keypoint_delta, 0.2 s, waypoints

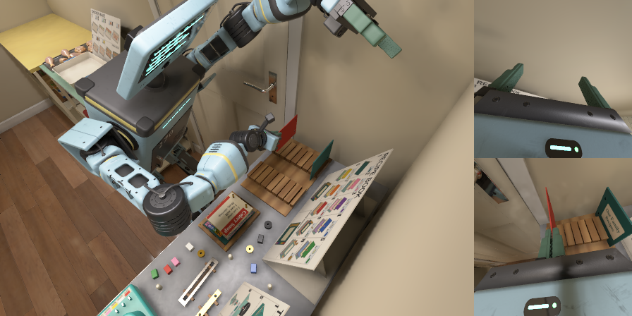R 75 656 641, 57 55 62, 74 0 -68, 2. L 231 225 416, 45 34 -83, -63 -54 -56, 110. Base. Camera 811, -9 77 63, 99 12 0

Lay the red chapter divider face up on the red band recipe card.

R486429466492500505484504511 L499499499 B500500500
